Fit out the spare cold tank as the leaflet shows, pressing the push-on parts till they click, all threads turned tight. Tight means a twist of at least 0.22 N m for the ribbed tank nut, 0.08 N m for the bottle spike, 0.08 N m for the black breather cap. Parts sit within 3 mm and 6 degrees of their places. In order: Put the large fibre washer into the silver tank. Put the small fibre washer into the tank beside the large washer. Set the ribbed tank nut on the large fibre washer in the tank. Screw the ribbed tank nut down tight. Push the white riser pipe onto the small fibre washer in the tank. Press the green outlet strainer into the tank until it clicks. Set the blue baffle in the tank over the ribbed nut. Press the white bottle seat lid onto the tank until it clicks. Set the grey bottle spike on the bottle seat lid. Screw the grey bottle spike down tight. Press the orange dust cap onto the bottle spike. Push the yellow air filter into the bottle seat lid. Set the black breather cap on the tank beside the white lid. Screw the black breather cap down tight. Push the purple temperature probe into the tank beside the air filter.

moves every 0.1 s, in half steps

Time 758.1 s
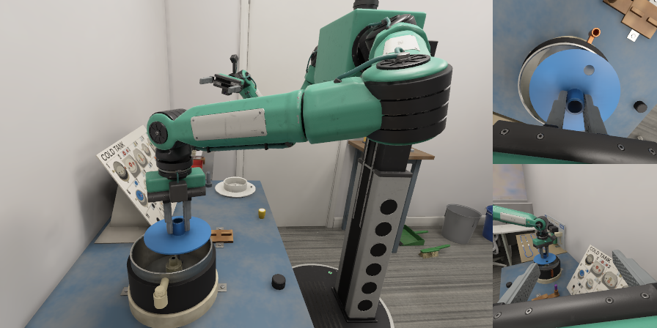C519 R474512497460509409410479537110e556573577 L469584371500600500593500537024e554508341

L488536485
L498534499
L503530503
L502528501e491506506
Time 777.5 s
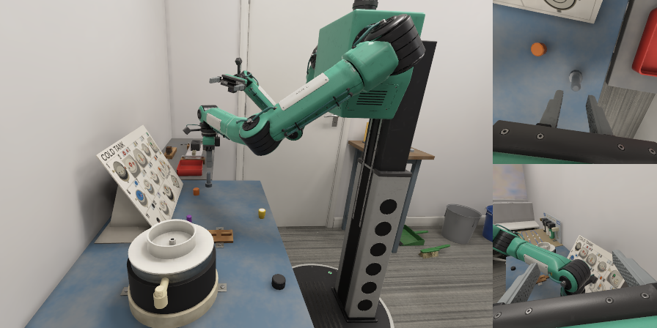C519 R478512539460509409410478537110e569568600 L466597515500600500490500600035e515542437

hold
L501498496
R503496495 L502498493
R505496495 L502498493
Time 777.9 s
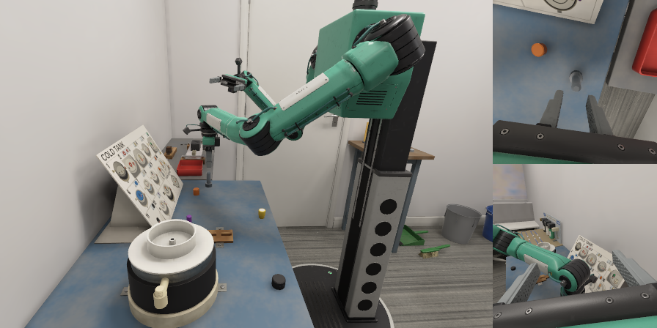C519 R478512540460509409410479537110e569568600 L466597515500600500490500600035e515542436

hold
hold
L500510502
L499524502
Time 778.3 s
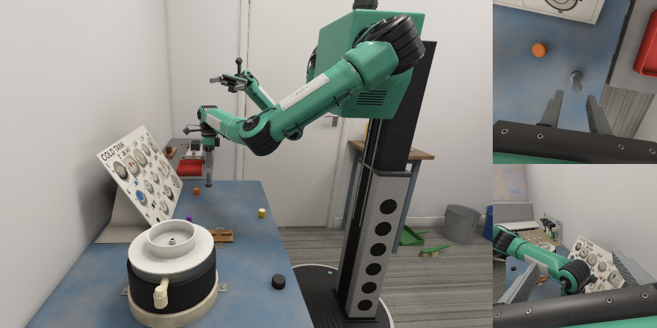C519 R478512539460509409410479537110e569568600 L466597515500600500490500600035e515542436

L499540502
L499552502
L502554500
L501548498
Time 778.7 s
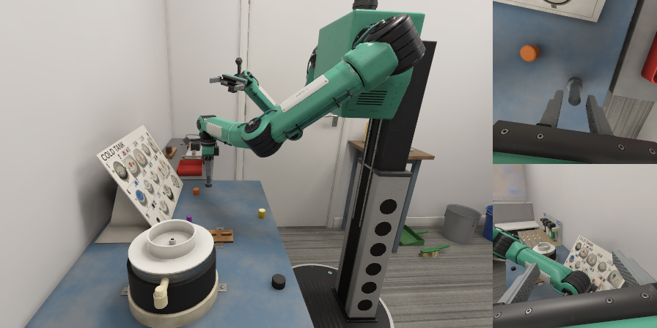C519 R478512539460509409410479537110e569568600 L465608515500600499490501600035e517544439

L501536498
L502524500
L502512500
hold
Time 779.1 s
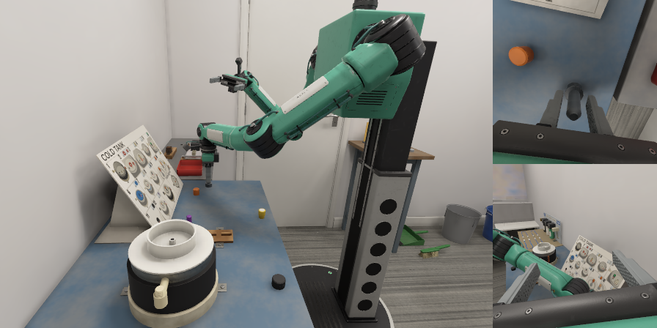C519 R478512539460509409410479537110e569568600 L465614516500600500491500600035e518545441

hold
L503498497500500500478
hold
hold
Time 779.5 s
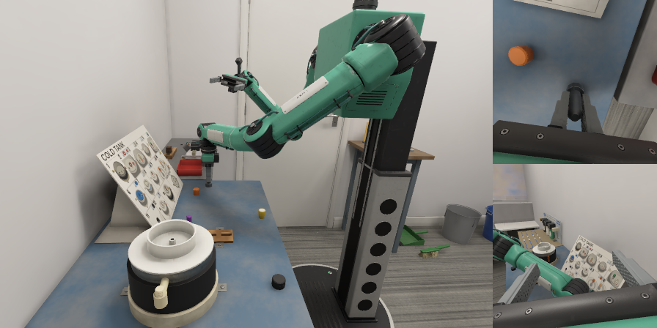C519 R478512539460509409410479537110e569568600 L465614516500600500491500600017e518545441

L501496498
hold
L501498498500500500495
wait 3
L501474498500500502500
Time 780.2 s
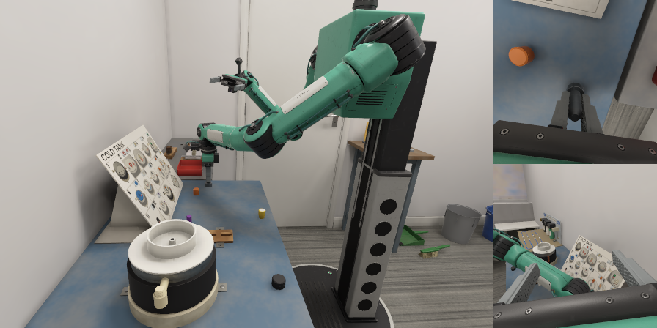C519 R478512539460509409410479537110e569568600 L465614515500600499491501600017e518545441

L502446493501498504500e496496483
L500420475506488507500
L501406454509476510500
L499406430515464517500
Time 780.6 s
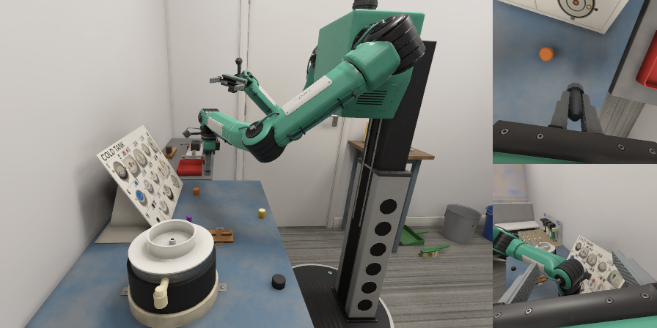C519 R478512539460509409410479537110e569568600 L465596509492600504478494597017e517545430

L497414414518452522500
L496424402520448522500
L496432396520448522500e543522400
L497442389519448518500
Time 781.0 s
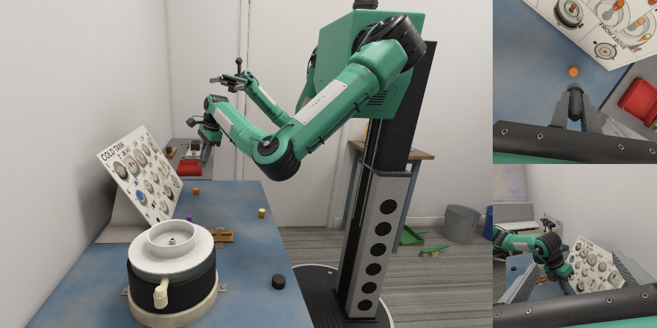C519 R478512539460509409410479537110e570568600 L464580488473595512446474580017e524549407

R502498500 L498448385516448513500
L498454381514448505500
L500458378510448499500e532488422
L502462378510448498500e524474417
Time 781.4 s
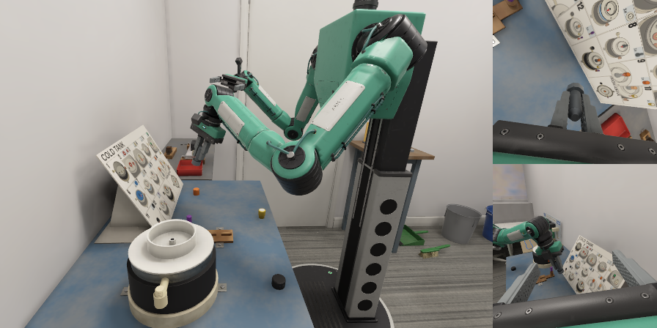C519 R478512539460509409410479537110e569568600 L463570462465593509421466551017e533550389

L504466377509448496500e530476424
L504470377509450496500
L504472377508450498500
L505476375508448498500
